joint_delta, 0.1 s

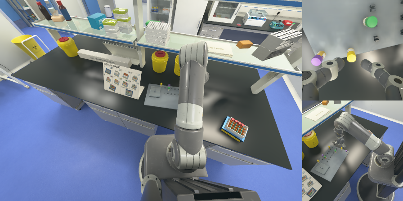R joints 2 49 -31 103 29 42 -39, 566 -247 91, 5 -3 -100, 88 -46 6, 32, tips 0 -29 176, 30 125 157, 0 27 178, -30 124 157. Torso joints 827. Base. Camera 11 154 892, 55 -2 -83, -4 -100 0

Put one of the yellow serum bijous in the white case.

R507521509497526481489491t500507500i500500500m500495500r500500500 B500500500
